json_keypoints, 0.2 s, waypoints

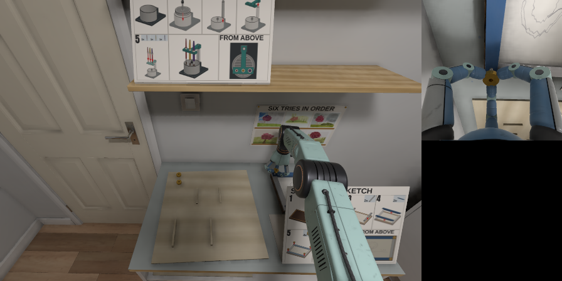R 685 -127 55, 1 0 -100, -90 44 -1, 21, tips 0 -19 132, 16 9 132, -15 8 131. Base. Camera 56 211 771, 78 1 -63, 1 -100 0
{"arm": {"points": [684.2, -126.5, 174.5, 703.2, -135.6, 54.7, 666.8, -117.9, 54.4], "thumb": [0.0, -19.4, 131.8], "index": [16.0, 8.7, 131.7], "middle": [-15.1, 8.2, 131.4]}, "base": [0.0, 0.0, 0.000]}

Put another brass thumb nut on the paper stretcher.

{"arm": {"points": [684.1, -125.9, 166.5, 696.6, -131.9, 46.6, 673.4, -120.6, 46.4], "thumb": [0.0, -12.5, 127.8], "index": [7.2, 3.6, 126.6], "middle": [-6.7, 2.6, 126.3]}, "base": [0.0, -0.2, 0.000]}
